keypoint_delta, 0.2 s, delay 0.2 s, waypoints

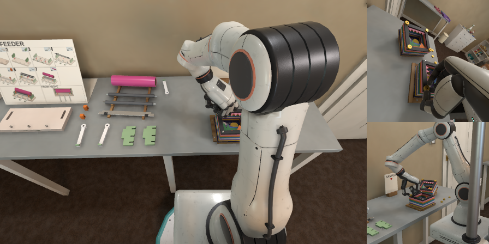R 158 613 498, -1 100 0, 92 1 -39, 6, tips 24 46 155, 26 87 156, 9 61 105, -14 57 93, -30 55 84. Base. Head 0 54. Camera 1473, 0 81 58, 100 0 0

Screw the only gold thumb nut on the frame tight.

R502499499507499479497499520t501503499i500498500m500500500r500500500l501500499 B500500500
